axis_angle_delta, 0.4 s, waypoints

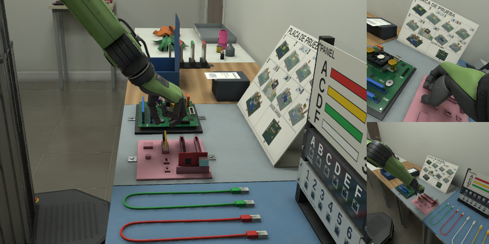R 362 -492 871, -1 18 -98, 98 -17 -4, 20, tips 15 29 124, 24 64 125, 6 65 125, -10 40 66. Base. Camera 155 -1428 1273, 24 89 -39, 97 -26 2

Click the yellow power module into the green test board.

position: -0.8 -3.4 0.1; rotation: 0.01 0.71 0.70 0.9; gripper: 2.0; thumb: 0.0 0.0 0.0; index: 0.0 0.0 0.0; middle: 0.0 0.0 0.0; ring: 0.0 0.0 0.0
base: 0.0 0.0 0.0
